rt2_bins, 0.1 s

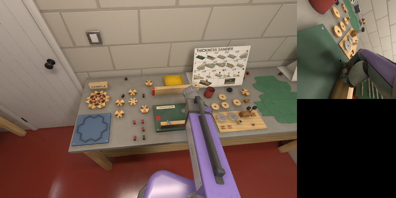R 552 13 47, -37 -15 -92, 36 -93 0, 4, tips 16 31 122, 16 63 122, 7 36 87, -8 31 78, -18 32 70. Base. Camera 27 197 829, 57 20 -80, 33 -94 0

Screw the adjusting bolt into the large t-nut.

0 128 129 128 103 116 128 255 128 132 126 129 124 127 128 127 127 129 127 126 129 128 126 128 128 128
